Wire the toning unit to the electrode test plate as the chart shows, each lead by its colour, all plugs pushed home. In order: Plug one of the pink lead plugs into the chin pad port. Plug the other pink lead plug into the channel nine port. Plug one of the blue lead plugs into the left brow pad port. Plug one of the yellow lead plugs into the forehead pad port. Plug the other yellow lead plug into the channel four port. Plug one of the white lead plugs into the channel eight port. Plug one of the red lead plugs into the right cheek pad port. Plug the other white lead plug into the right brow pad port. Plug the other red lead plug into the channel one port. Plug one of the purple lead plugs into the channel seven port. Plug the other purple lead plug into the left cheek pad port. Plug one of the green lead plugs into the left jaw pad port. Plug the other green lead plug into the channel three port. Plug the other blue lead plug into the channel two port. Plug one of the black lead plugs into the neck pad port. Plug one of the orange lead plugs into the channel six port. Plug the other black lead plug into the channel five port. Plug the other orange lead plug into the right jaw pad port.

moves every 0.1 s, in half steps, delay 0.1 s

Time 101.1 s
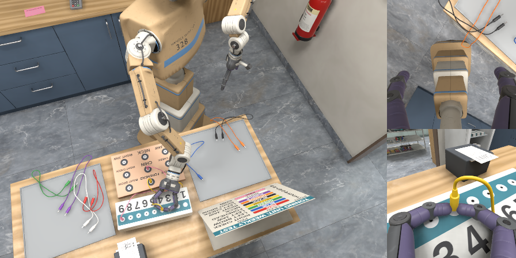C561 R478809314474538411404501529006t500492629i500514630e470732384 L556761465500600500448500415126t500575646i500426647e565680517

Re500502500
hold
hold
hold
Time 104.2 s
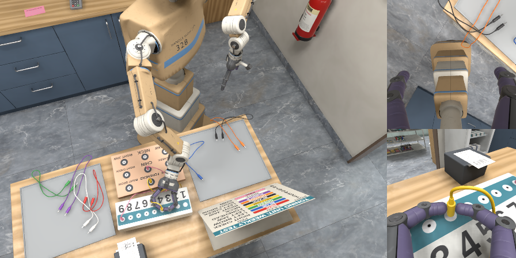C561 R477806314474539412404501529010t500486630i500512631e467729382 L556761464500600500448500415126t500575646i500426647e565680517

Rt500505497i500491495
Rt500511493i500483489
Rt500515491i500478485
hold
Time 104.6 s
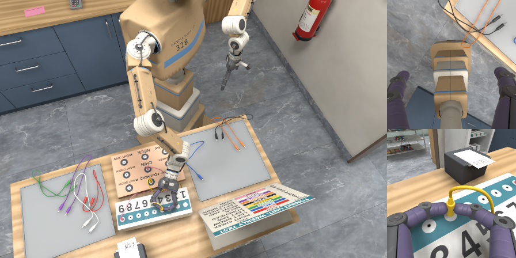C561 R477806314474539412404501529006t500488629i500510630e467729382 L556761464500600500448500415126t500575646i500426647e565680517

hold
Rt500514491i500478485
Rt500511493i500482489
R499496503t500507496i500487493
R499504503i500488493
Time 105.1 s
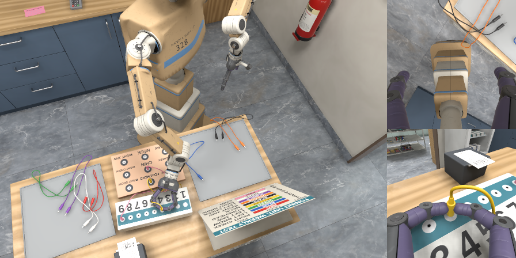C561 R477806314474539412404501529006t500488630i500510631e467729382 L556761464500600500448500415126t500575646i500426647e565680517

R499512503
R498520504t500508495i500486492
R499526506t500509495i500484491
R499520503t500511494i500482489
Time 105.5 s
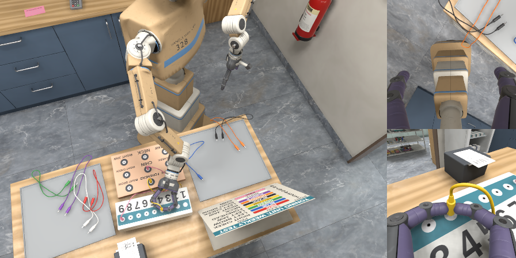C561 R477807314474538411404501529006t500488630i500510631e468731383 L556761465500600500448500415126t500575646i500426647e565680517

R499508503t500512492i500480487
R498492504t500513492i500478486
R498482504t500514491i500478484
R499482503
